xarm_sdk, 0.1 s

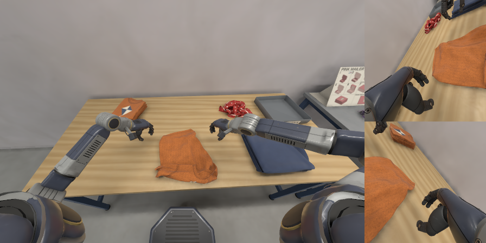R 505 -192 941, 2 1 -100, 89 45 2, 42, tips 15 18 124, 24 75 125, 6 75 125, -10 40 66, -21 39 59. L 498 201 941, -1 0 -100, -76 65 0, 42, tips 15 -19 124, 24 -75 126, 6 -75 125, -10 -40 66, -22 -39 59. Base. Head 0 49. Camera 112 0 1505, 66 0 -75, 0 -100 0
right.set_servo_cartesian([504.9, -191.7, 941.4, 179.0, 0.1, 116.8])
right.set_gripper_position(371)
right.move_thumb(15.1, 18.3, 124.1)
right.move_index(23.6, 75.1, 125.2)
right.move_middle(6.5, 75.2, 125.0)
right.move_ring(-10.0, 40.3, 65.7)
right.move_little(-21.5, 38.8, 59.3)
left.set_servo_cartesian([498.4, 200.6, 940.6, 179.8, -0.3, -130.7])
left.set_gripper_position(368)
left.move_thumb(15.2, -18.6, 124.2)
left.move_index(24.0, -75.0, 125.6)
left.move_middle(6.1, -75.3, 125.2)
left.move_ring(-10.2, -40.0, 66.0)
left.move_little(-21.6, -39.1, 59.5)
base.move(0.0, 0.0, 0.0)
head.move(-0.1, 48.7)

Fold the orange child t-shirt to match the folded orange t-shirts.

right.set_servo_cartesian([546.8, -192.4, 942.1, 179.7, 0.1, 118.6])
right.set_gripper_position(367)
right.move_thumb(15.0, 18.6, 124.1)
right.move_middle(6.5, 75.9, 124.9)
right.move_ring(-10.0, 40.4, 65.8)
right.move_little(-21.2, 38.8, 59.3)
left.set_servo_cartesian([539.6, 212.1, 941.3, 179.9, -0.3, -126.9])
left.set_gripper_position(371)
left.move_thumb(15.0, -17.9, 124.0)
left.move_middle(5.8, -75.9, 125.1)
left.move_ring(-10.2, -40.0, 66.1)
left.move_little(-21.3, -39.1, 59.5)
base.move(0.0, -0.1, 0.0)
head.move(0.1, 48.8)
